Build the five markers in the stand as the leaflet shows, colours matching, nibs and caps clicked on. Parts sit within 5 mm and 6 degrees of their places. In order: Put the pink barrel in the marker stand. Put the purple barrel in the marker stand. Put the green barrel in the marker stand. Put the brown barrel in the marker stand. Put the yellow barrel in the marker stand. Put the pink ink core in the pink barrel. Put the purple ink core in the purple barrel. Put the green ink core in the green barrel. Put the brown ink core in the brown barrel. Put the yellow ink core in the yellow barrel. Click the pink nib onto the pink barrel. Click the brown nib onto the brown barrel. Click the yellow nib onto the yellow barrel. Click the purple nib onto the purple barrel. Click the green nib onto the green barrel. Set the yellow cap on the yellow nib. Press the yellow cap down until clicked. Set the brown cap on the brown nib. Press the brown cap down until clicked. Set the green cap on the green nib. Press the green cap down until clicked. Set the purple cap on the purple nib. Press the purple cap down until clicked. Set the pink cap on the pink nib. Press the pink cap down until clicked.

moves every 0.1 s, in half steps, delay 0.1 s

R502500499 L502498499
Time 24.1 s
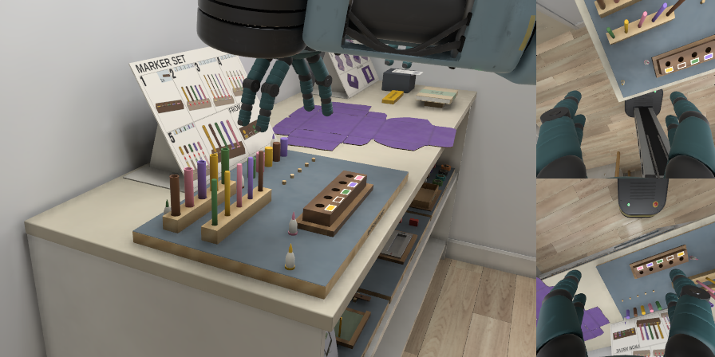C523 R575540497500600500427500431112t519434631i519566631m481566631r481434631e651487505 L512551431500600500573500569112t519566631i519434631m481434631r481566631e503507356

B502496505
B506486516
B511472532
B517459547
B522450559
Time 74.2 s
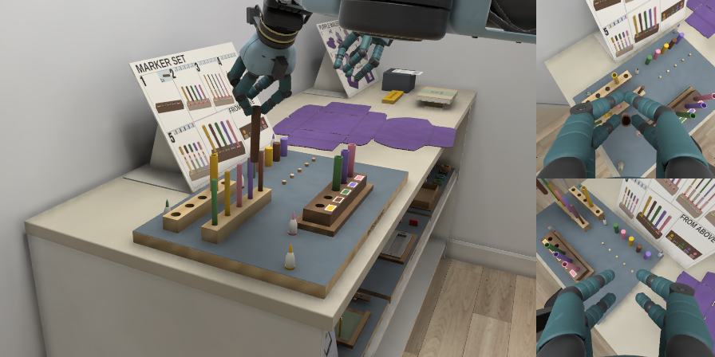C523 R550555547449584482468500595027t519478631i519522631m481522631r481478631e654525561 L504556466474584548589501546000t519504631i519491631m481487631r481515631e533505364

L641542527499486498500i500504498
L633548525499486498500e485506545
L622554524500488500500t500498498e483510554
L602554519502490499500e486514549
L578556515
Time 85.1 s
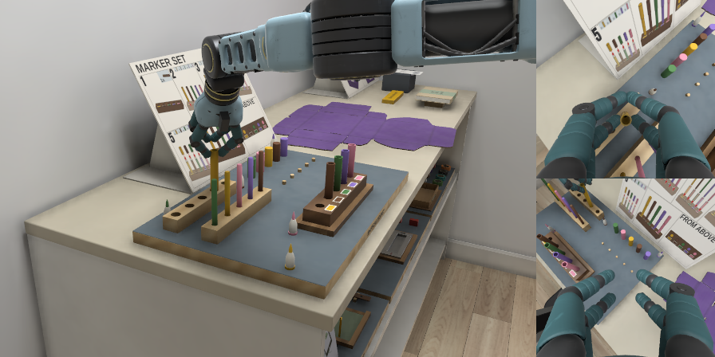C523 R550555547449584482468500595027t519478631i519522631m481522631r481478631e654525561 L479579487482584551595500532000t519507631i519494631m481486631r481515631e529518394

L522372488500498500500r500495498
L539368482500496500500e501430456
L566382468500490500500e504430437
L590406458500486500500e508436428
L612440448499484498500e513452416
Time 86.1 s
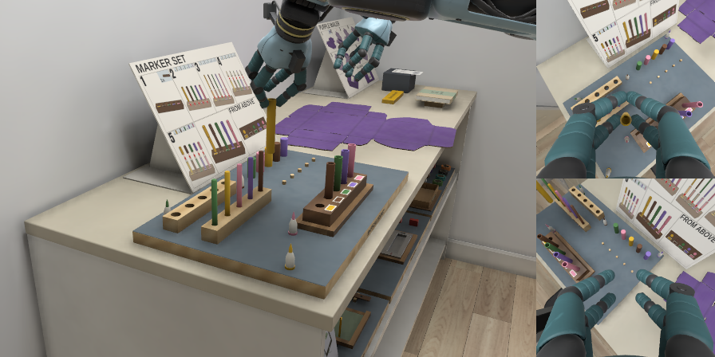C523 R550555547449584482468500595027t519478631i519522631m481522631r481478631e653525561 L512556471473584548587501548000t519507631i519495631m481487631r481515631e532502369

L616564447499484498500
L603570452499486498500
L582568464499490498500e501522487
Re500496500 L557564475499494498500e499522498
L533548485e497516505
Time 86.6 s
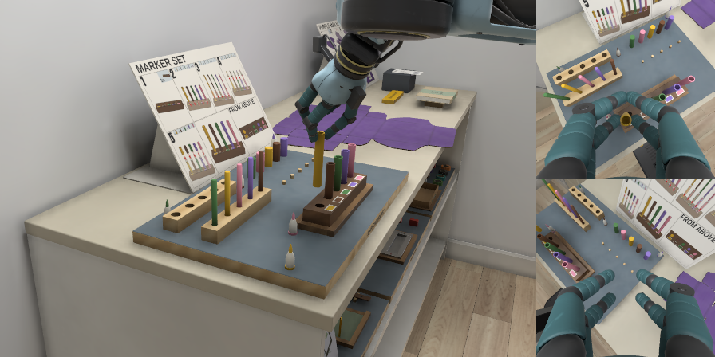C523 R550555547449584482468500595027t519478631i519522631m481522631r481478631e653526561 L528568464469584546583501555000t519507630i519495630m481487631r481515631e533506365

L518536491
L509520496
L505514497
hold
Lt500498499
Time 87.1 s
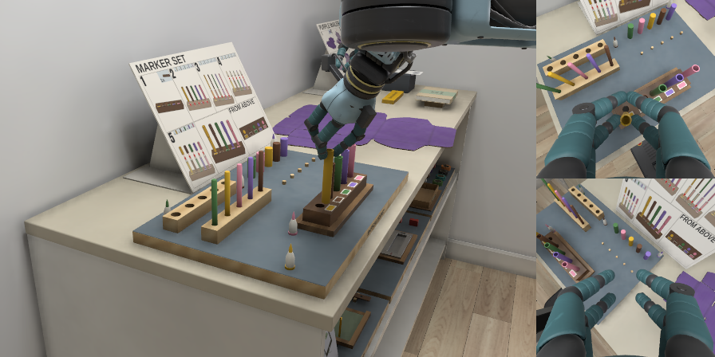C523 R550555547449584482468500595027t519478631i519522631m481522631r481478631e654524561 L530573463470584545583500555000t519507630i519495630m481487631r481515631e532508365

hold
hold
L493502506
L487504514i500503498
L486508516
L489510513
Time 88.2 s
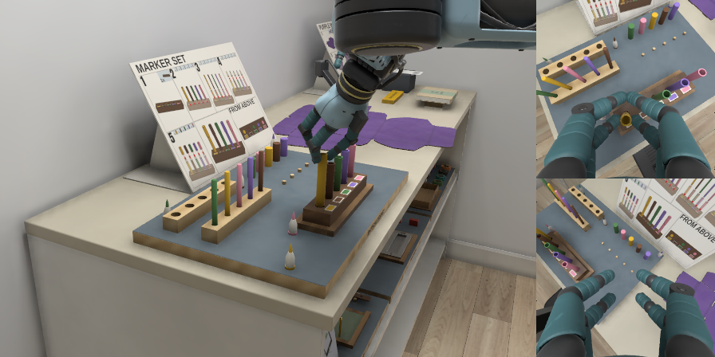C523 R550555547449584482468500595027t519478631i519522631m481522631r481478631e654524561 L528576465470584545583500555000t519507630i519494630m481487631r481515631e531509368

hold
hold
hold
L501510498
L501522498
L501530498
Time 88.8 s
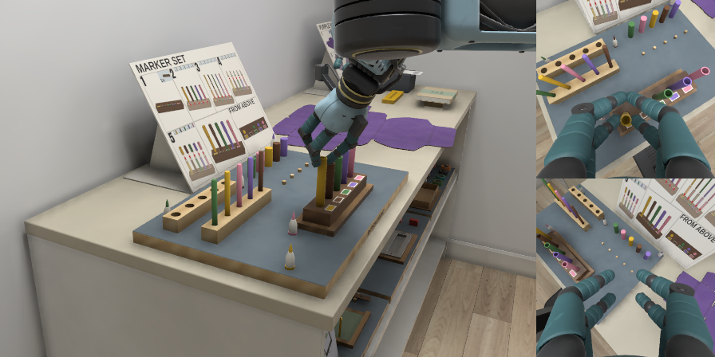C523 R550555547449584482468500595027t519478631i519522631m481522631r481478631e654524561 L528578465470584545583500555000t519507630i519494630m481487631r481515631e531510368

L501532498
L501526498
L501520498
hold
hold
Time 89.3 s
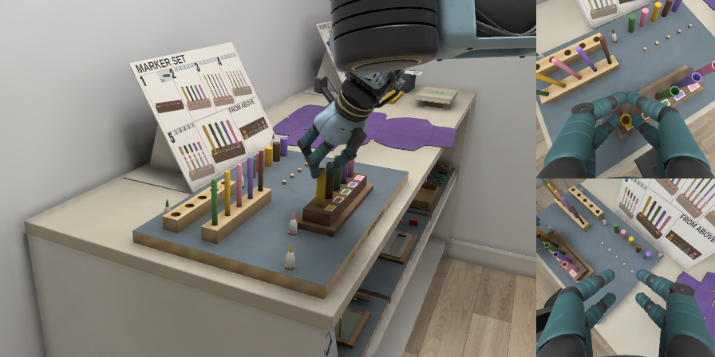C523 R550555547449584482468500595027t519478631i519522631m481522631r481478631e654524561 L528583465470584545583500555000t519507630i519494630m481487631r481515631e531513369

hold
hold
Lt500500499i500502499m500504498r500496498
Lt500506500i500494500m500499499r500500499
Lt500512501i500486501m500494500r500505500
Lt500513501i500484501m500493500r500506500
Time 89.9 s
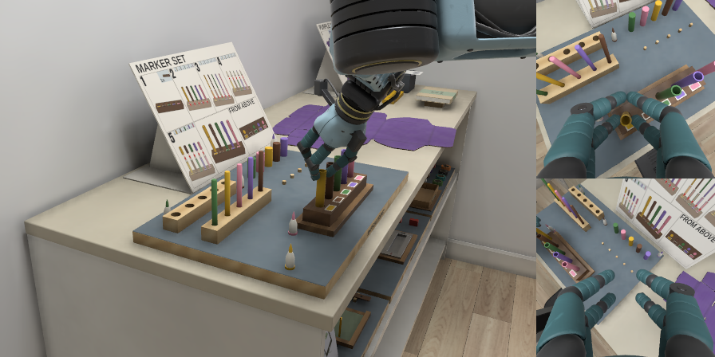C523 R550555547449584482468500595027t519478631i519522631m481522631r481478631e654524561 L528583465470584545583500555007t519513630i519490630m481485631r481516630e531513369

Li500488501m500493500r500506501
Li500494500m500496500
hold
Lt500499500i500501500
L498486499t500499500i500501500
L494464500500502500500
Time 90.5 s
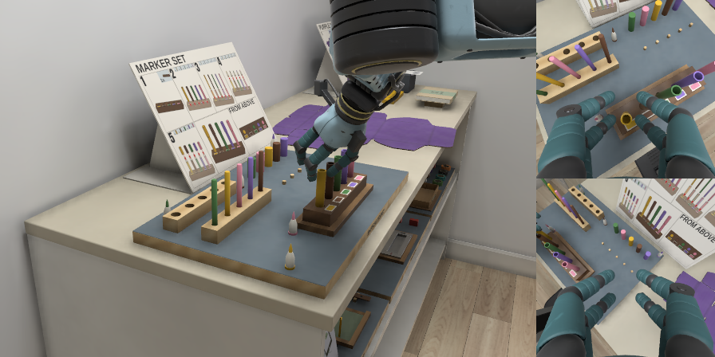C523 R550555547449584482468500595027t519478631i519522631m481522631r481478631e654524561 L528583465470584545583500555025t519521631i519479631m481479631r481521631e531513369

L471446501500506500500
L436438502500514500500e508462481
L400444506500522500500e507464486
L372454509502528499500e504472493
L362468509502530499500
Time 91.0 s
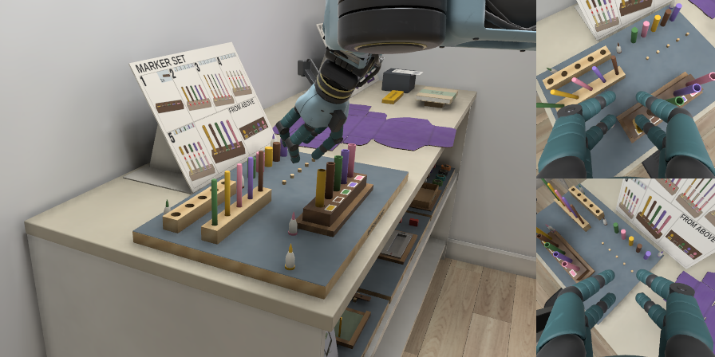C523 R550555547449584482468500595027t519478631i519522631m481522631r481478631e654525561 L513573467476584548589500545025t519521631i519479631m481479631r481521631e532507366

L363482507502530501500
L380498507502524501500
L408516503502518501500
L438528502
L467526500501506502500
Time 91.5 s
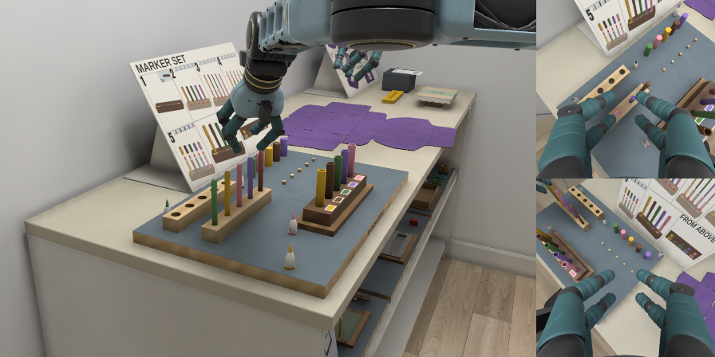C523 R550555547449584482468500595027t519478631i519522631m481522631r481478631e654525561 L493574469483584552594499533025t519521631i519479631m481479631r481521631e530509370

L487520499
hold
L501504498
hold
hold
L503510497m500501500r500499500
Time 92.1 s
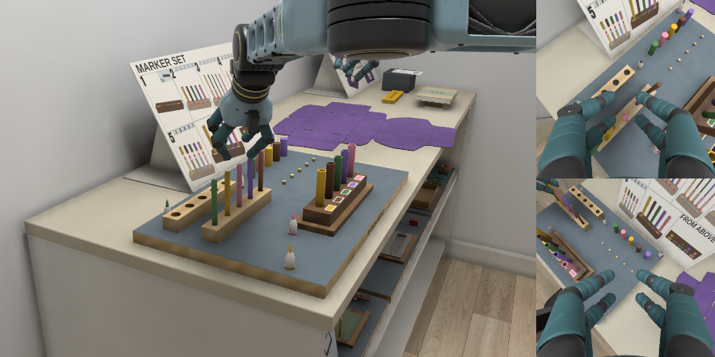C523 R550555547449584482468500595027t519478631i519522631m481522631r481478631e654525561 L492576469483584552595500532025t519521631i519479631m481479631r481521631e530510371

L503522497t500496499i500506498m500506498r500493498
L504530499t500497500i500503500m500503500r500497500
L504532499t500496499i500507498m500507498r500492498
L504524499t500501501i500498501m500499501r500500501
Lt500500501i500499501m500499501
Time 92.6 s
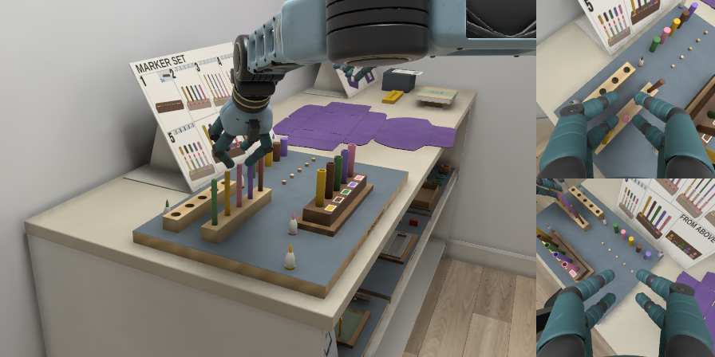C523 R550555547449584482468500595027t519478631i519522631m481522631r481478631e654525561 L492581469483584551595500532017t519517630i519484630m481484630r481515630e530512372

L501504498t500501501m500498501r500503501
hold
hold
Lt500494500i500505500m500505500r500494500
Lr500494500
Lt500494500i500505500
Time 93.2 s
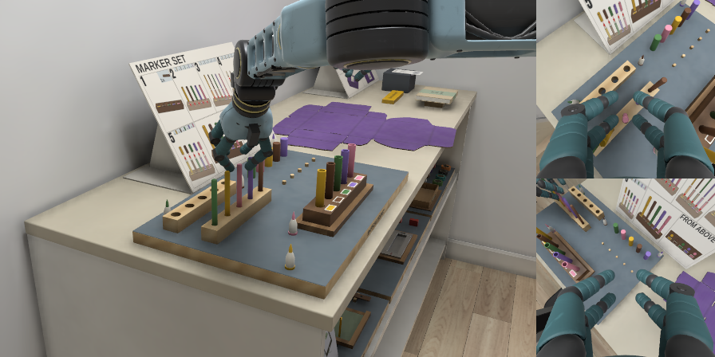C523 R550555547449584482468500595027t519478631i519522631m481522631r481478631e654525561 L492582469483584551595500532011t519513631i519486631m481486631r481514631e530513372

Lt500494500i500505500m500505500r500494500
Lt500494500i500505500m500505500r500494500
Lt500494500i500505500m500505500r500494500
Lt500495500i500505500m500499500r500499500
Li500505500r500500499
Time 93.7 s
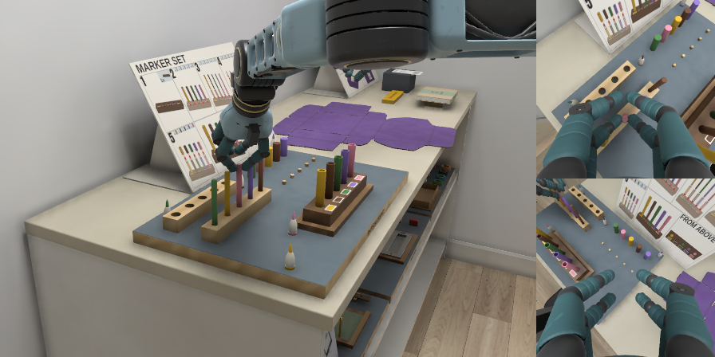C523 R550555547449584482468500595027t519478631i519522631m481522631r481478631e654525561 L492582469483584551595500532000t519506632i519492632m481487632r481511632e530513372

L502496499t500497498i500503498m500506498r500493497
L502474499t500497498i500505498m500508498r500491497
L504446501i500504497m500508497
L521418509i500504498
L543402522e502452501
L572406539
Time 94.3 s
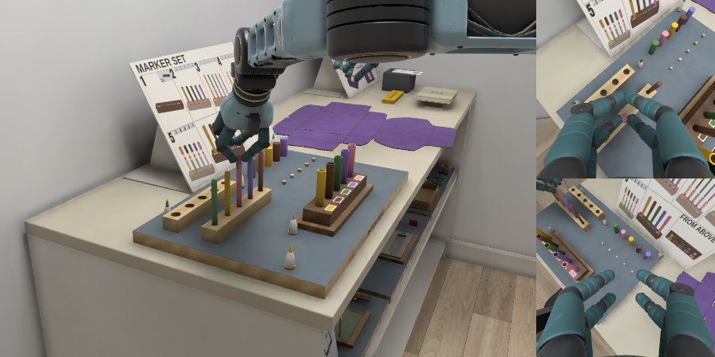C523 R550555547449584482468500595027t519478631i519522631m481522631r481478631e654525561 L494574469483584552595500532000t519505631i519492631m481488631r481509632e530509371

L597414553
L614428565m500507498
L622436569
L626444572
L628448572
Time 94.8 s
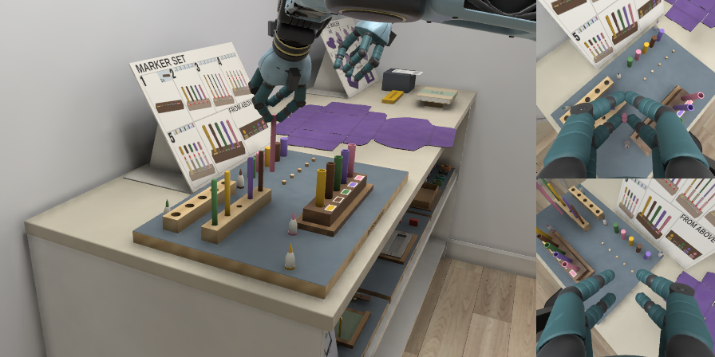C523 R550555547449584482468500595027t519478631i519522631m481522631r481478631e654525561 L515558481482584551595500532000t519505631i519492631m481488632r481509632e530500377

L630454571e502460580
L628456572e506460585
L626464570e511460588
L616474565
L599490553
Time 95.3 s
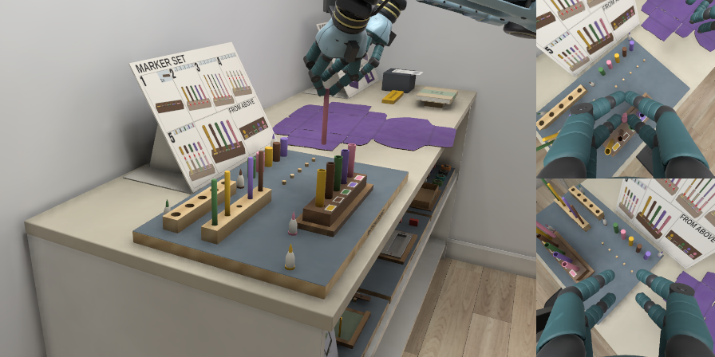C523 R550555547449584482468500595027t519478631i519522631m481522631r481478631e653525561 L539550495482584551595500532000t519505631i519492631m481488632r481509632e532492393

L577508540
L547516523
L525518510i500503498
L511514501
L503510497
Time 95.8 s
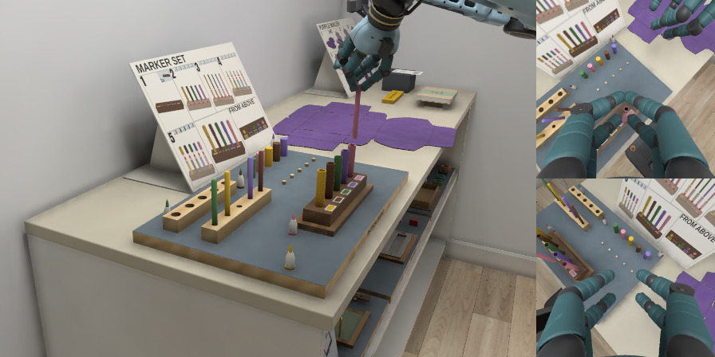C523 R550555547449584482468500595027t519478631i519522631m481522631r481478631e653525561 L549552500483584551595500532000t519505631i519492630m481488632r481509632e533491401

L501506498t500498499
hold
hold
hold
hold
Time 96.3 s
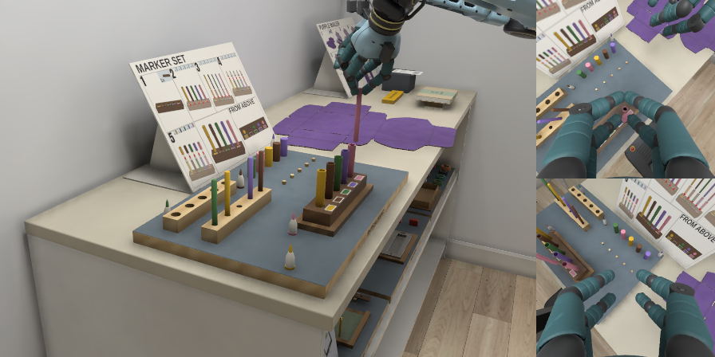C523 R550555547449584482468500595027t519478631i519522631m481522631r481478631e653525561 L549553501483584551595500532000t519505631i519492630m481488632r481509632e533492401

L498502507
L494504516
L494510518
L496512516
L498514507
L499512502
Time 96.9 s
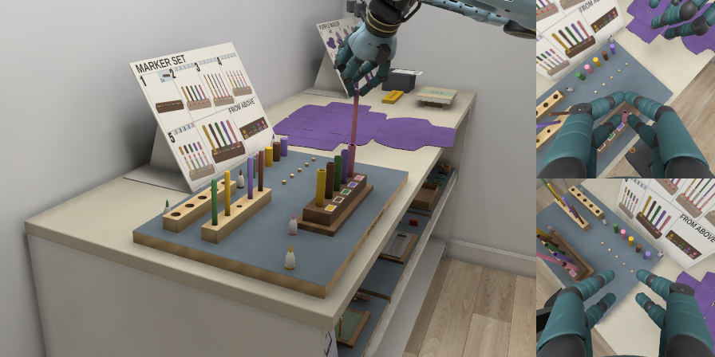C523 R550555547449584482468500595027t519478631i519522631m481522631r481478631e653525561 L548555504483584551595500532000t519505631i519492630m481488632r481509632e533493404

L499512498
L501512498
L501510498
hold
hold
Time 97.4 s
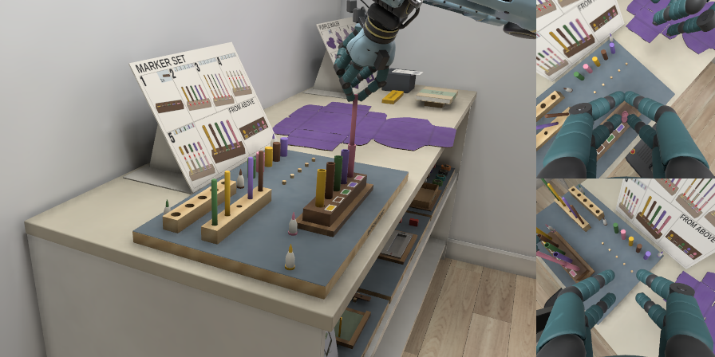C523 R550555547449584482468500595027t519478631i519522631m481522631r481478631e653525561 L547557504483584551595500532000t519505631i519492630m481488632r481509632e533494405

hold
hold
L501514498
L501530498
L499556498
L499576498
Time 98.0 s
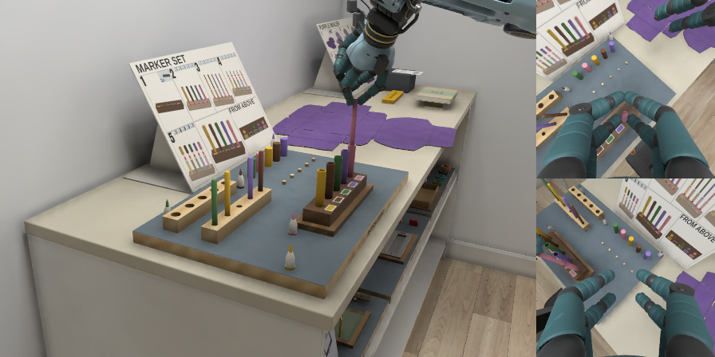C523 R550555547449584482468500595027t519478631i519522631m481522631r481478631e653525561 L547561504483584551595500532000t519505631i519492630m481488632r481509632e533496405

L499590498
L501594498e497544519
L501580498
L501562498
L503538497
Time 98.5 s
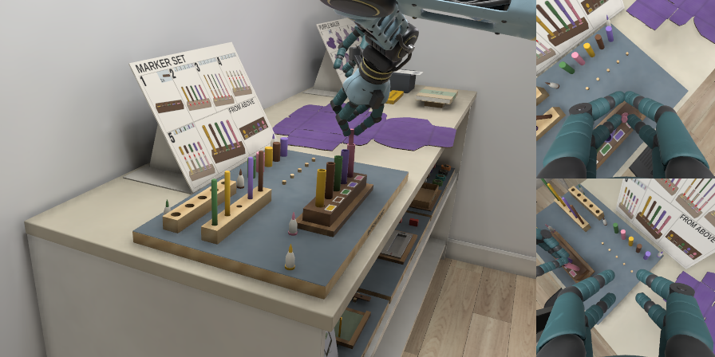C523 R550555547449584482468500595027t519478631i519522631m481522631r481478631e654525561 L547578504483584551595500532000t519505631i519492630m481488632r481509632e532504408

L501520496
hold
hold
hold
hold
Lt500500499i500502499m500506497r500494497
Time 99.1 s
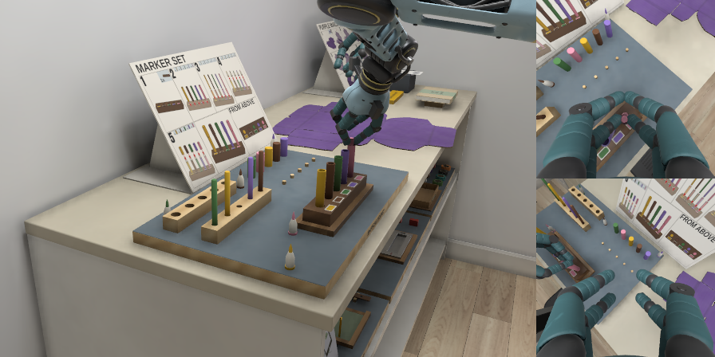C523 R550555547449584482468500595027t519478631i519522631m481522631r481478631e653525561 L547579504483584551595500532000t519505631i519492630m481488632r481509632e532505409

Lt500506500i500497500m500501498r500500498
Lt500512500i500491500m500496499r500507499
Lt500513501i500490501m500494500r500509500
Lt500509500m500494500r500508500
Lt500504500m500497500
Lt500501500m500499500r500502500
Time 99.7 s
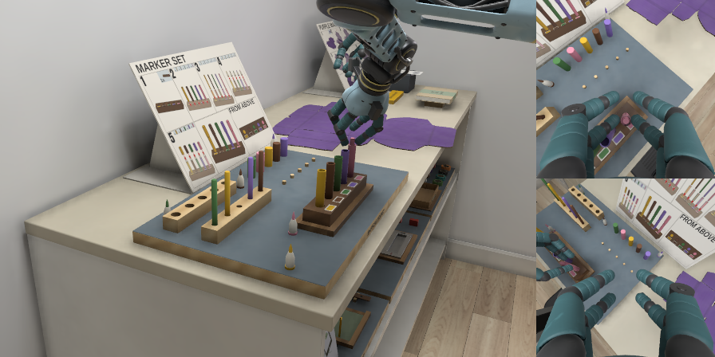C523 R550555547449584482468500595027t519478631i519522631m481522631r481478631e654525561 L547580504483584551595500532019t519518631i519483631m481482631r481517631e532505409

Lt500499500
L499486496
L494468493
L473452482
L443450465
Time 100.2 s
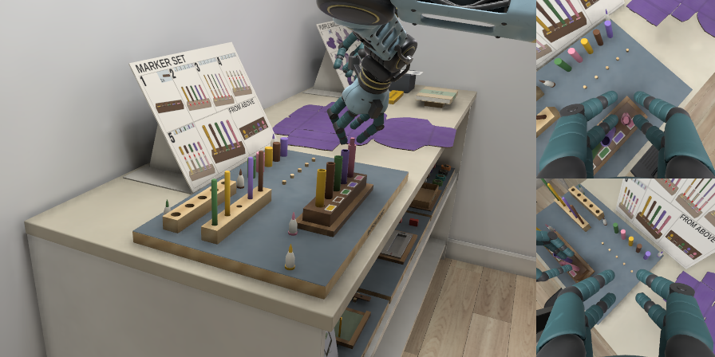C523 R550555547449584482468500595027t519478631i519522631m481522631r481478631e654525561 L547577504483584552595500532020t519518631i519482631m481482631r481518631e532503407

L415458450
L391468438
L381478432
L374486430e495496419
L374492430
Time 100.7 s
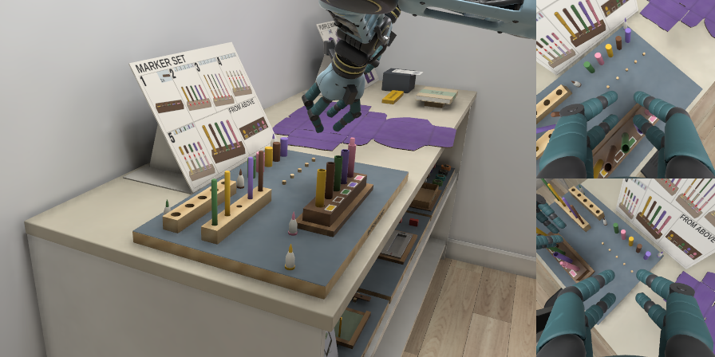C523 R550555547449584482468500595027t519478631i519522631m481522631r481478631e654525561 L527570493483584552595500532020t519518631i519482631m481482631r481518631e529501392

L374498430
L379504433
L386512435
L402520443
L424528456
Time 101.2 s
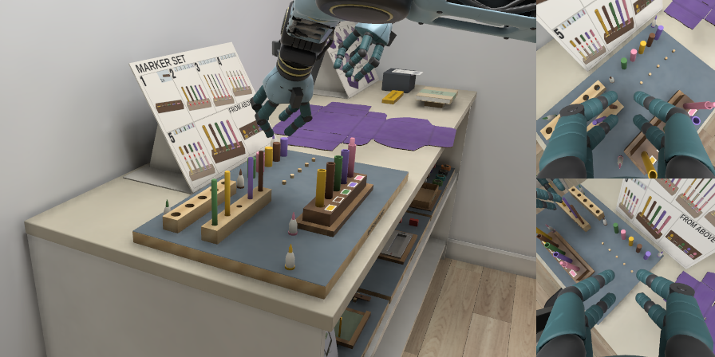C523 R550555547449584482468500595027t519478631i519522631m481522631r481478631e654525561 L505571483483584552595499532020t519518631i519482631m481482631r481518631e529504381

L451530470
L473526482
L489518490
hold
hold
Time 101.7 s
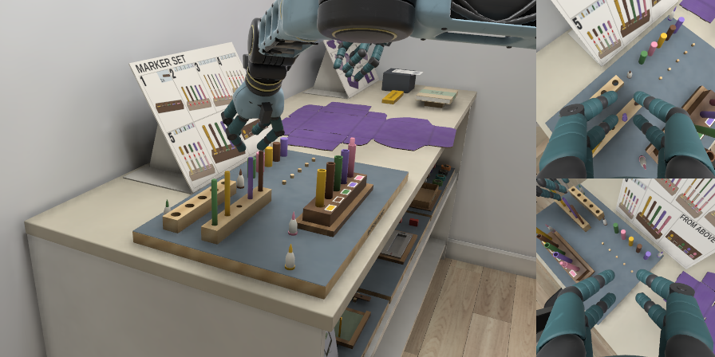C523 R550555547449584482468500595027t519478631i519522631m481522631r481478631e654525561 L497576478483584552595500532020t519518631i519482631m481482631r481518631e529507380

hold
hold
L504510499
L504522499
L502532499
L501532498
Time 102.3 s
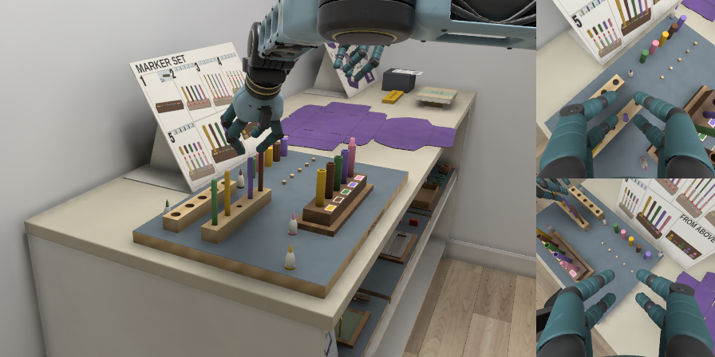C523 R550555547449584482468500595027t519478631i519522631m481522631r481478631e654525561 L497578478483584551595500532020t519518631i519482631m481482631r481518631e529509380

L501522498
L501512498
hold
hold
hold
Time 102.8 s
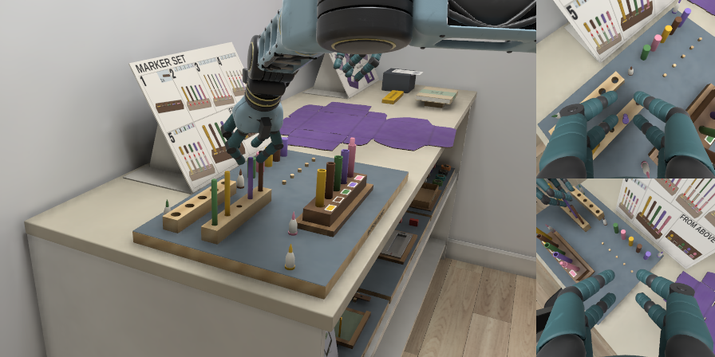C523 R550555547449584482468500595027t519478631i519522631m481522631r481478631e654525561 L497582478483584552595500532020t519518631i519482631m481482631r481518631e529510381

Lt500496500i500505500m500505500r500495500
hold
Lt500496500i500505500r500495500
Lt500495500i500505500m500505500r500495500
Li500505500m500505500r500495500
Lt500495500i500505500m500505500r500495500
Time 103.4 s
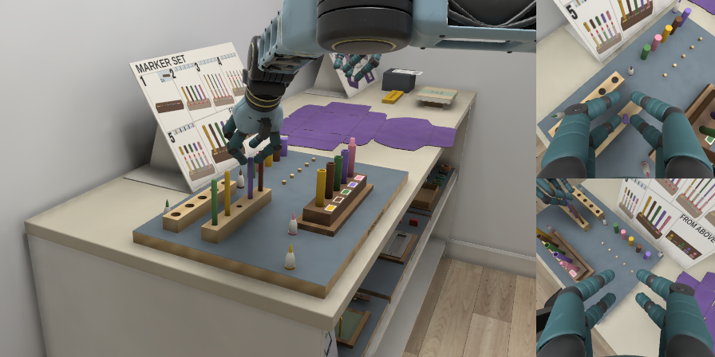C523 R550555547449584482468500595027t519478631i519522631m481522631r481478631e654525561 L497582478483584551595500532006t519511631i519489631m481488631r481512631e529510381

Lt500495500i500505500m500499500r500499500
Lt500495500i500505500m500499499
L501496498t500497500i500503500m500502499r500497499
L501474498t500498498i500505497m500508497r500492497
L504448499t500494496i500511494m500515494r500486494
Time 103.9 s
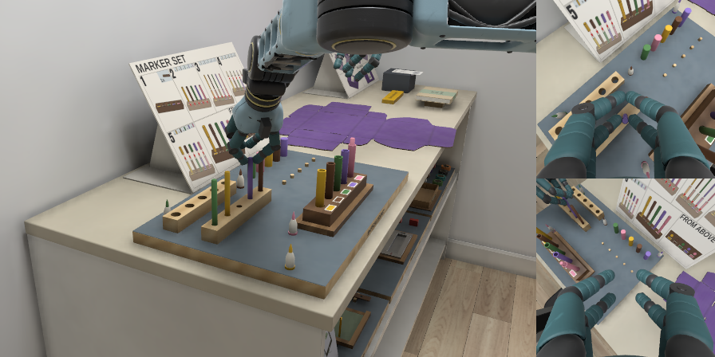C523 R550555547449584482468500595027t519478631i519522631m481522631r481478631e654525561 L497582478483584551595500532000t519507631i519493632m481488631r481511632e529510380

L519418503i500511494r500486494e504458493
L539400508t500499500i500502499m500506499r500494498
L569398517i500502499m500506498
L595406525m500506498
L616418532
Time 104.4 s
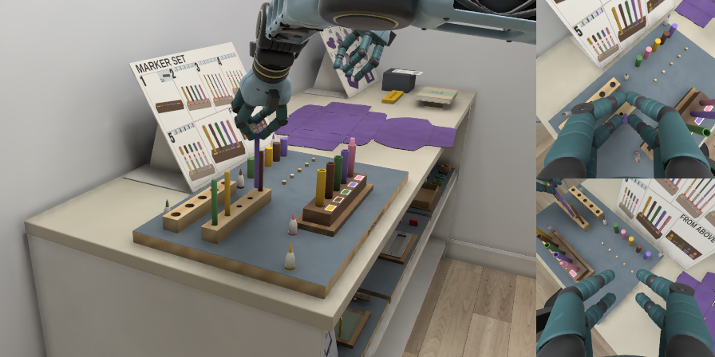C523 R550555547449584482468500595027t519478631i519522631m481522631r481478631e654525561 L503566480482584552595500532000t519507631i519494630m481489631r481511632e530501378

L627426535
L631434536
L634440537
L631450534e512452544
L624462532
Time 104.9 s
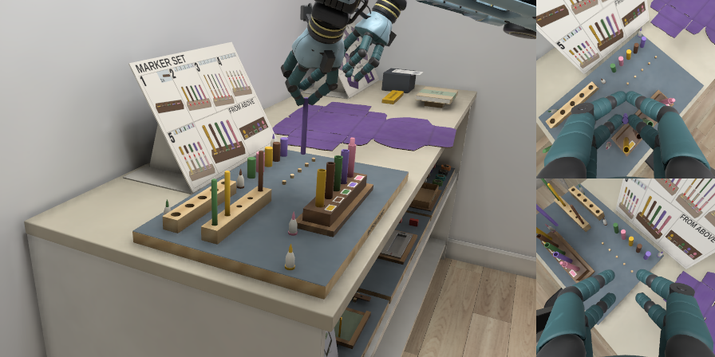C523 R550555547449584482468500595027t519478631i519522631m481522631r481478631e654525561 L529552487482584552595500532000t519507631i519494630m481489631r481511632e532492383

L604484525
L579504518
L548516510
L526518504
L510514499
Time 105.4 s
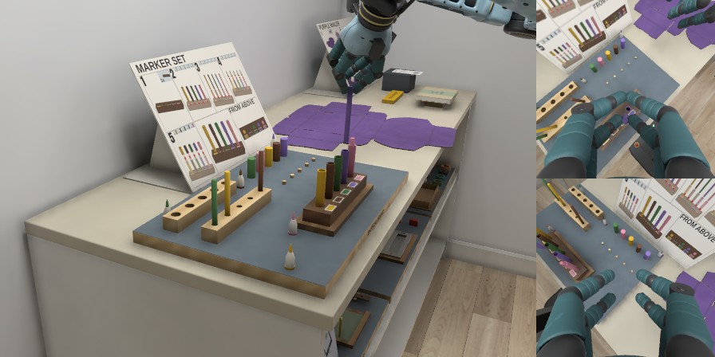C523 R550555547449584482468500595027t519478631i519522631m481522631r481478631e653525561 L543551491482584551595500532000t519507631i519494630m481489631r481511632e533488390

L504510499
hold
L501502498
hold
hold
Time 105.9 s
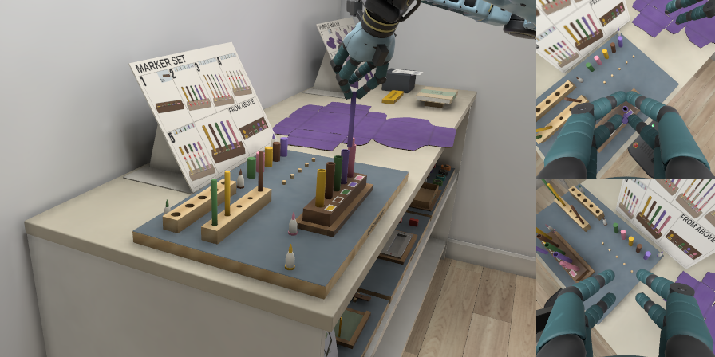C523 R550555547449584482468500595027t519478631i519522631m481522631r481478631e653525561 L544553491483584551595500532000t519507631i519494630m481489631r481511632e533488391

L496502507
L492506519
L493510520
L494514518
L496514509
L499514502
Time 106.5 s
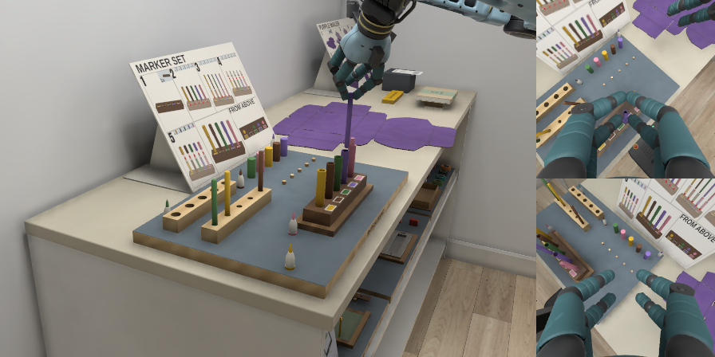C523 R550555547449584482468500595027t519478631i519522631m481522631r481478631e653525561 L543555494483584551595500532000t519507631i519494630m481489631r481511632e532490394

L499512498
L501512498
L501510498
hold
hold
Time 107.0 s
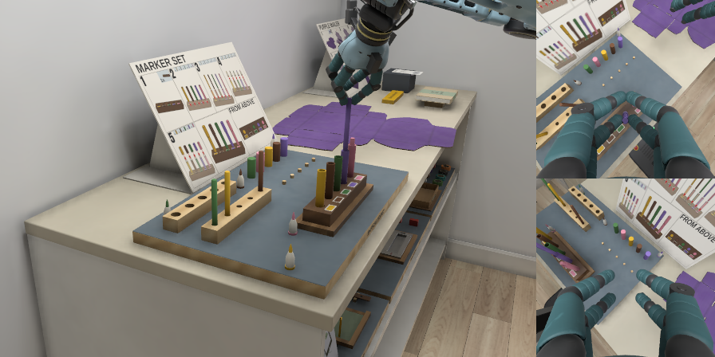C523 R550555547449584482468500595027t519478631i519522631m481522631r481478631e653525561 L543557495483584551595500532000t519507631i519494630m481489631r481511632e532491395

hold
hold
L501512496
L501530498
L501556498
L501578498e492532519
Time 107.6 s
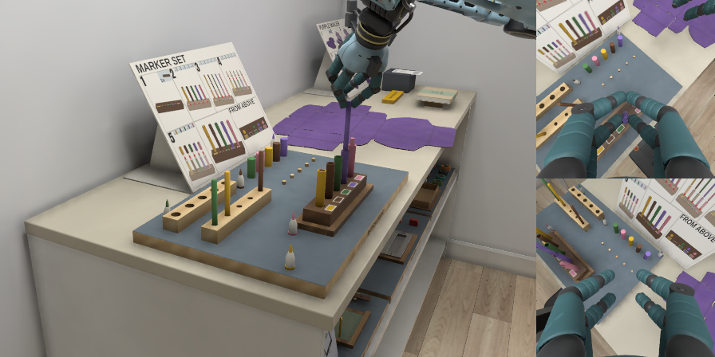C523 R550555547449584482468500595027t519478631i519522631m481522631r481478631e653525561 L543560495483584551595500532000t519507631i519494630m481489631r481511632e532493396

L501592498
L501594496
L503580495
L503562495
L503538497
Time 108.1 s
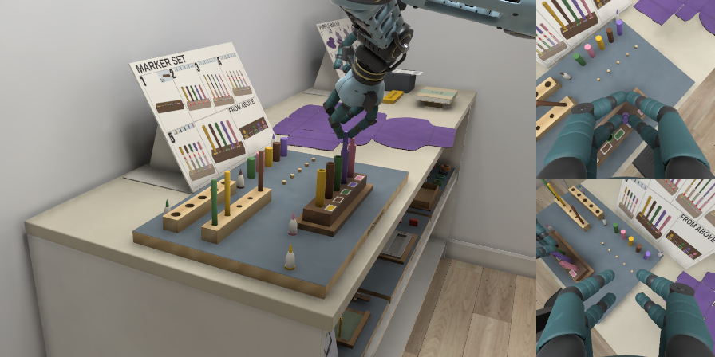C523 R550555547449584482468500595027t519478631i519522631m481522631r481478631e653525561 L542576495483584551595500532000t519507631i519494630m481489631r481511632e530500399

hold
hold
hold
hold
hold
